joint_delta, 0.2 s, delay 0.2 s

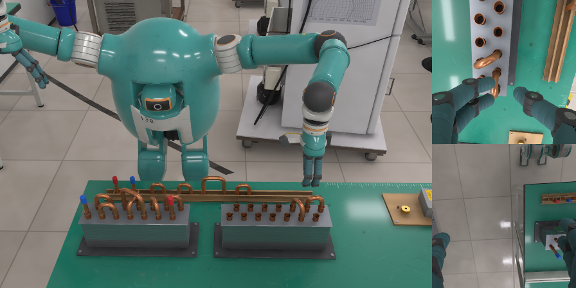R joints 145 100 -85 110 126 -115 -43, 336 -342 1201, 0 0 -100, 0 100 0, 126, tips 0 -75 146, 12 74 147, -12 74 147. L joints 106 93 -82 91 103 -88 21, 500 439 1013, 6 1 -100, -100 -1 -6, 21, tips 0 20 145, 12 -18 146, -12 -19 147. Torso joints 441. Base. Camera 1313 234 1748, -79 -3 -61, -3 100 -1

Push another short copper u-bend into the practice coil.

R501500501499500499500500 L499535464736488565685499t500499500i500500500m500500500 B500500500
